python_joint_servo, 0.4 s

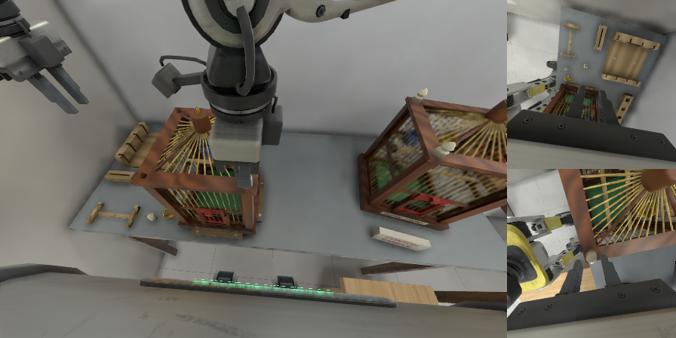R joints 117 10 -94 116 -65 80 14, 268 28 323, 0 -1 -100, 100 -2 0, 34. L joints 135 72 -125 100 -76 97 -67, 401 400 341, 0 0 -100, 100 -2 0, 24. Torso joints 428. Base. Head 4 55. Camera 112 5 550, 57 4 -82, 7 -100 0
right.servo_j([2.050, 0.167, -1.642, 2.021, -1.134, 1.389, 0.241])
right.gripper.move(0.034)
left.servo_j([2.364, 1.257, -2.174, 1.741, -1.324, 1.693, -1.165])
left.gripper.move(0.024)
torso.move(0.428)
base.move(0.000, 0.000, 0.000)
head.move(0.070, 0.958)

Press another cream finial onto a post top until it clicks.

right.servo_j([2.063, 0.172, -1.620, 2.006, -1.108, 1.413, 0.230])
